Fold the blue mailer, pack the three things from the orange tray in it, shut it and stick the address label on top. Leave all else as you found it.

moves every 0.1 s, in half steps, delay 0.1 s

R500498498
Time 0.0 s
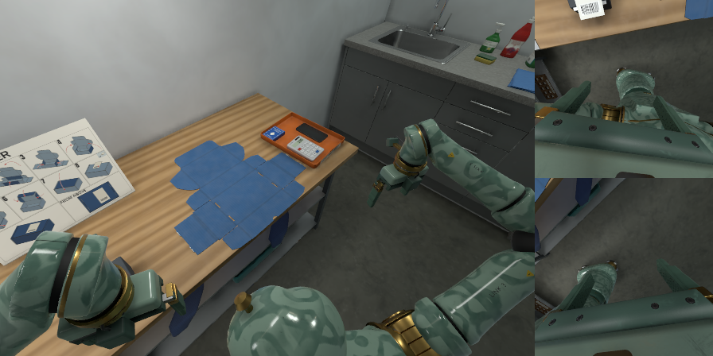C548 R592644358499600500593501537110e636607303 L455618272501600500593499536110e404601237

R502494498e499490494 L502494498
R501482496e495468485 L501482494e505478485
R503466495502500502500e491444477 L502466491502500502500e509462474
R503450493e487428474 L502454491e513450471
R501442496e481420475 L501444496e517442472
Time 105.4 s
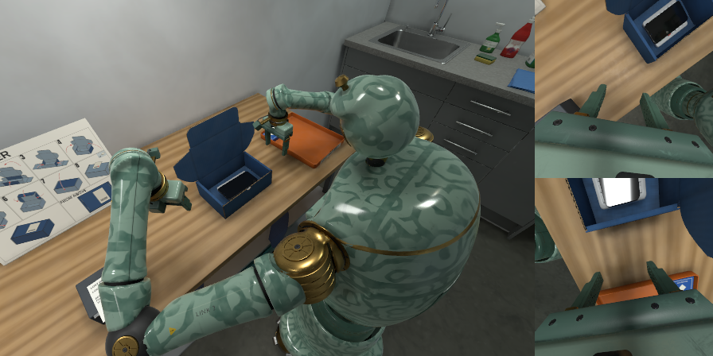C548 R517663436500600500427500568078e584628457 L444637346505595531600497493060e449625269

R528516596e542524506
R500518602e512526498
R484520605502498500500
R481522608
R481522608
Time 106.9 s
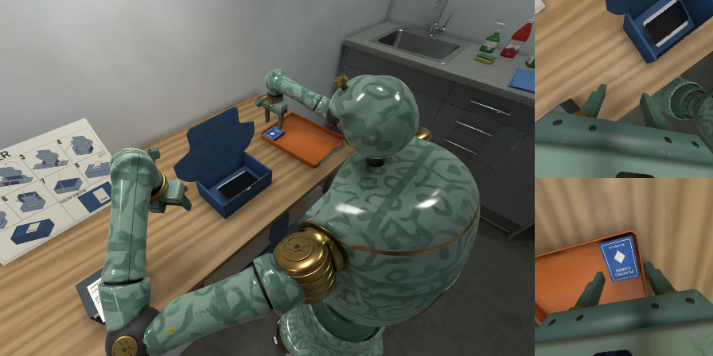C548 R513677486500600500425500567039e575637452 L444637346505595531600497493060e449625269

R501532496502498500486
R500524498500500500500
R500516498
R502508500
R502502500
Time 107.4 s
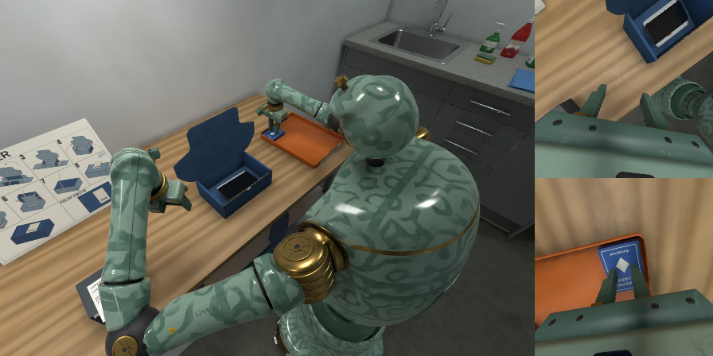C548 R513684486500600501425499566025e576641451 L444637346505595531600497493060e449625269

R500500500
hold
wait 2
R502502500
R502504500
R502506500
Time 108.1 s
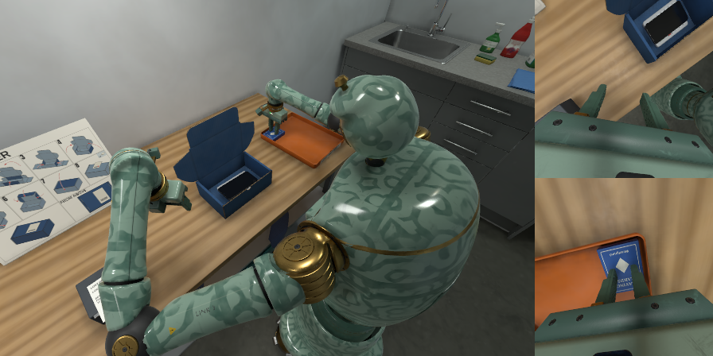C548 R513684486500600501425499566025e576641451 L444637346505595531600497493060e449625269

R500498500
hold
hold
R502500498
hold
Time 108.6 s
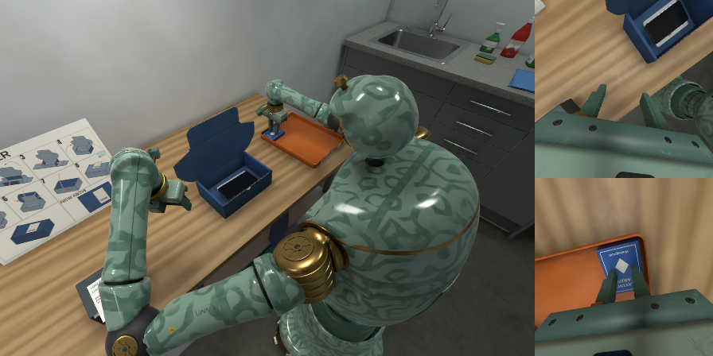C548 R513684486500600501425499566025e576641451 L444637346505595531600497493060e449625269

hold
R502502500
hold
R509504494
R516504487
R519504482
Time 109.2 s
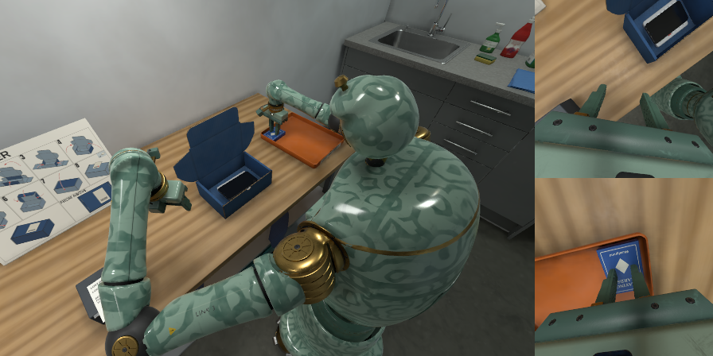C548 R514684485500600501425499566025e578642451 L444637346505595531600497493060e449625269

R517502484
R512492489
R507478494500500500540
R502450498500500500540
R502434498498502498540
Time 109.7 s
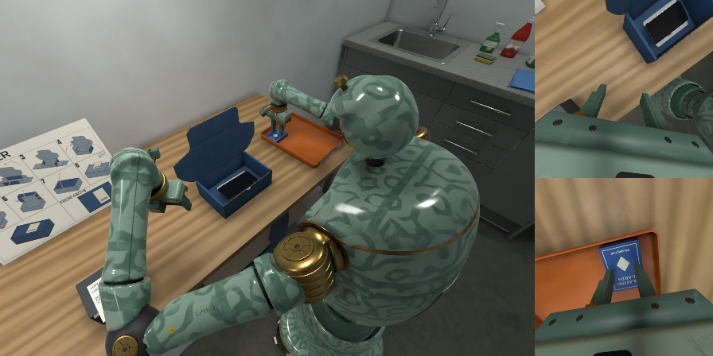C548 R517679482500600501425499566065e582641453 L444637346505595531600497493060e449625269

R502452500
R502482500
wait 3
R500498500
R500498500
hold
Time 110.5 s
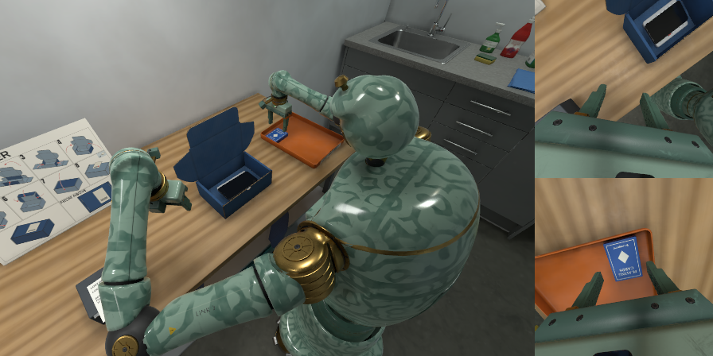C548 R517673483500600500426500567076e581637454 L444637346505595531600497493060e449625269

hold
R500528500
R500556502
R500564500
R500550500
R500534500
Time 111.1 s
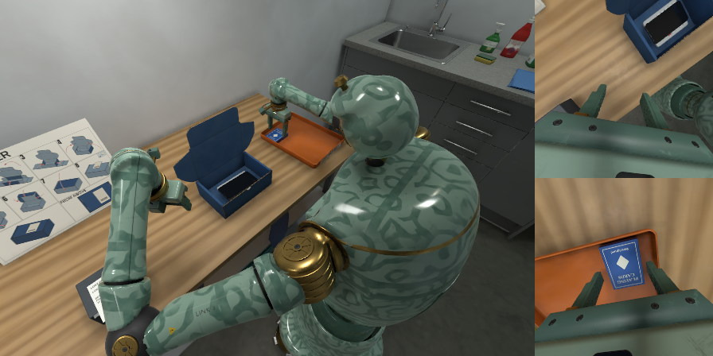C548 R517684483501600499426501567076e581643452 L444637346505595531600497493060e449625269

R500524500
hold
R502504500
hold
R502498500502500502475
